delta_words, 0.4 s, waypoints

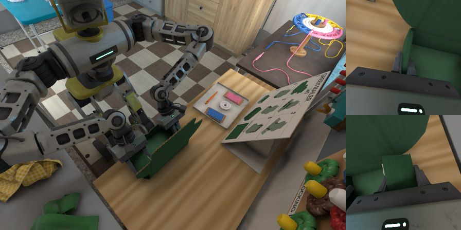R -77 631 208, 41 80 -44, -74 0 -68, 54. L 65 666 359, 44 78 -44, -71 0 -70, 9. Base. Camera 687, 5 82 57, 100 -6 0

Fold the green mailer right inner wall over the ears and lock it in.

R left 5 down 26 away 4 tipnear 3 ccw 2 tipright 2 close 11 L left 1 down 10 near 3 tipnear 1 tipright 1 close 2 B500500500
